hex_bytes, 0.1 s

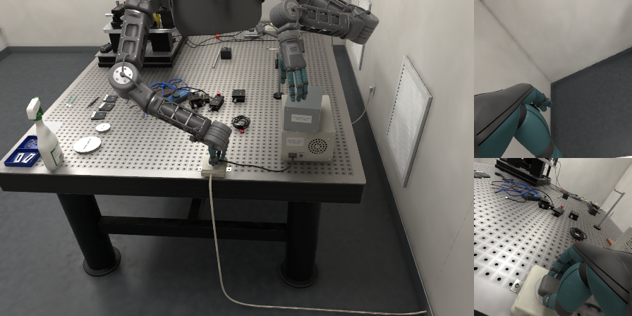R -122 891 1152, -17 98 5, 16 -2 99, 27, tips 14 27 123, 23 68 126, 5 70 125, -13 59 121. L 137 573 1085, 0 100 0, -21 0 98, 96, tips 15 12 123, 21 -106 124, 4 -106 125, -13 -107 122. Base. Camera 941, -2 61 79, 100 4 0

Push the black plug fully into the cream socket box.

8118027C5800800800E02800800800800800800800800800800800800800800800800800800000800800800800800800800800800800800800800800800
